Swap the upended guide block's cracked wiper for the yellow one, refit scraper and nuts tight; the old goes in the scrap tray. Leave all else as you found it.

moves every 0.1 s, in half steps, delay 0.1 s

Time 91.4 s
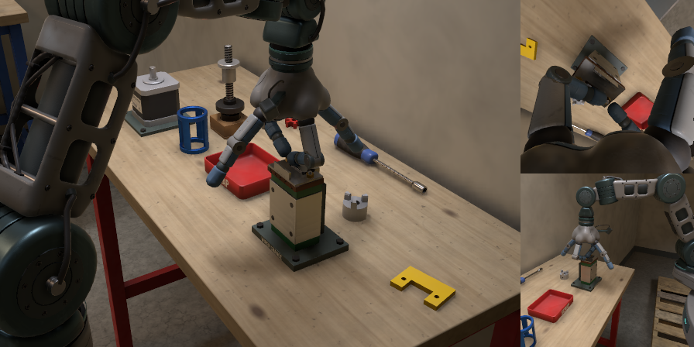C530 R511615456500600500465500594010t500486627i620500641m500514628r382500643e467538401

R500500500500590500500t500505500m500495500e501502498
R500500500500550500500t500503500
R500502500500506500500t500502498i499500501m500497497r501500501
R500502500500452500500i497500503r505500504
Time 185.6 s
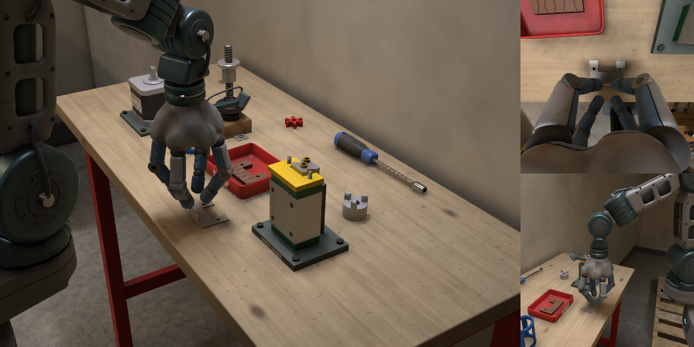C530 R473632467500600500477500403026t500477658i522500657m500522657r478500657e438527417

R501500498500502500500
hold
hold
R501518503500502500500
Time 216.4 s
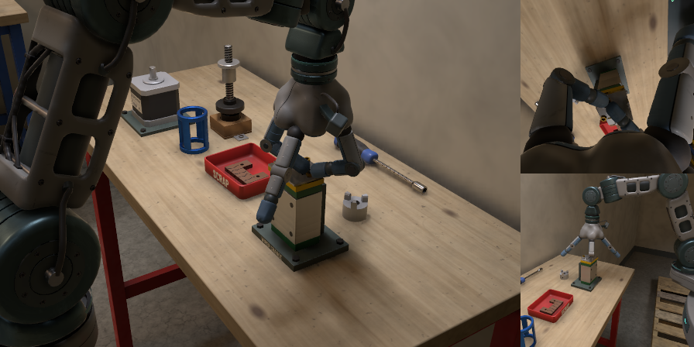C530 R518615445500600500421500561002t500490627i622500640m500511627r378500640e466534397

R500500500500618500500t500503498i495500504m500496497r504500504e499498504
R500500500500618500500i493500505m500495496r507500505
R500502500500618500500t500504497i493500505r507500505
R500502500500618500500i493500505m500494495
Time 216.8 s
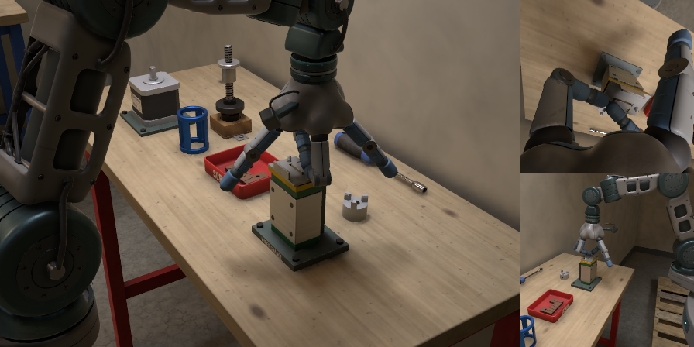C530 R518615445500600500496500600002t500490627i616500645m500511627r384500645e466533398

R500502500500616500500t500504496i493500505m500493494r506500504
R502502501500606500500t500503497i495500503m500495496
Rt500501499i501500499m500498499r501500500
R500500500500498500500t500499500i504500497m500501500r497500498
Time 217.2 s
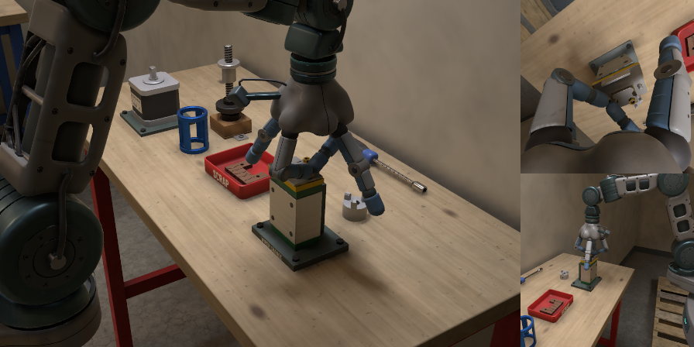C530 R518615445500600500573500569002t500490627i608500651m500511627r391500650e464532401

R500500500500442500500t500497500m500504500
R500500500500400500500t500496500i503500498
R500500500500384500500i504500497r496500497
R500500500499382502500i508500494r492500494
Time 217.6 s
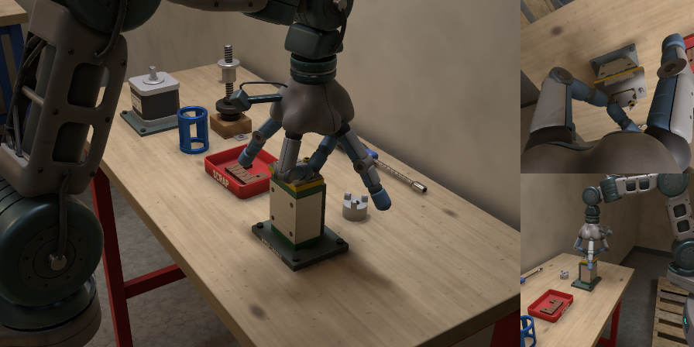C530 R518615445500600500536500593008t500487627i612500648m500514627r388500648e465532399

R500500500500382500500i509500493r491500493
R502500501500382500500i508500493r492500493
R500500500500382500500i506500495r494500495
R499500502500384500500t500505500i504500496m500495500r496500496
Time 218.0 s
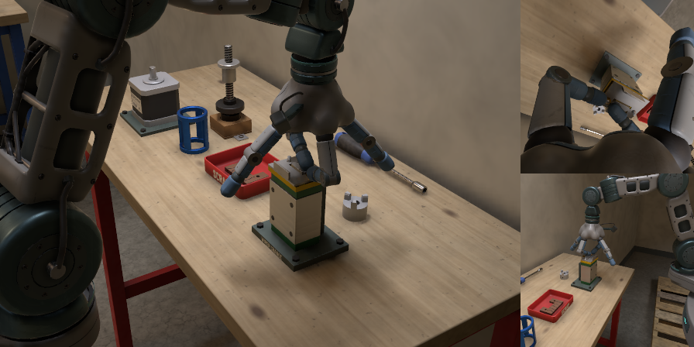C530 R518615445500600500460500592010t500486627i620500642m500514627r380500642e466533398

R500500500500394500500i503500498
R498500499500410500500t500505500
R500500500500446500500t500499500
Rt500501499i498500502m500498498r501500501
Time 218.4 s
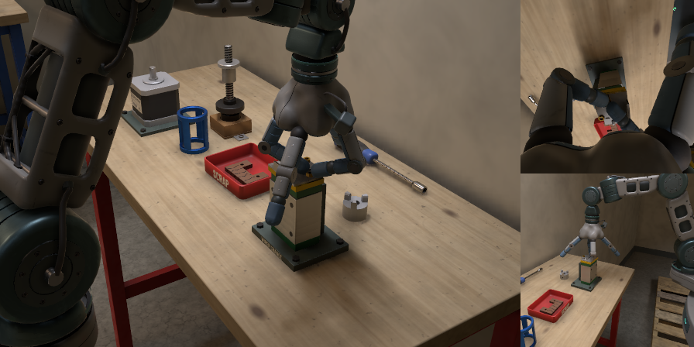C530 R518615445500600500405500531002t500490628i624500638m500511628r376500638e467534397

Rt500501498i497500503m500497497r502500502
Rt500503498i496500504r503500503
R500500500500508500500i496500504r504500504e502504494
R500500500500550500500i496500504m500497497r506500505
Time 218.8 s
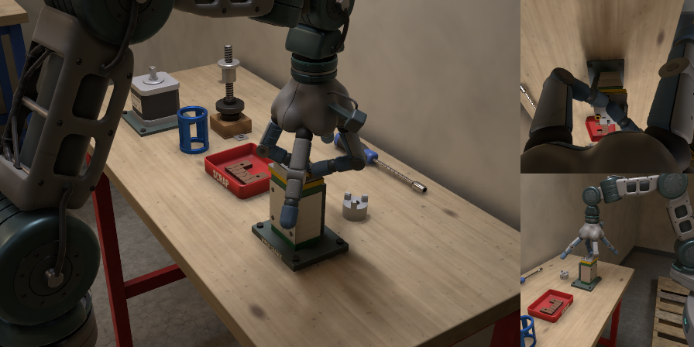C530 R518615445500600500404500529002t500489627i621500641m500510627r378500640e467534397

R500500500500594500500i496500503m500496497r507500505
R500500500500614500500i496500503m500495496r507500505
R500500500500616500500t500503497i496500503r507500505
R500500500500618500500t500504497i493500505m500494495r506500504
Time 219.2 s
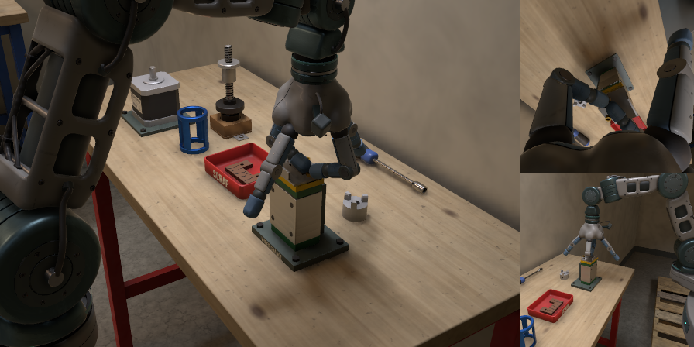C530 R518615445500600500435500576002t500490627i617500644m500511627r385500645e466534397

R500500500500618500500i493500505r507500504
R500500500500618500500t500504496i493500505m500493494r507500504
R500500500500616500500t500505496i493500504r506500504
R500500500500616500500
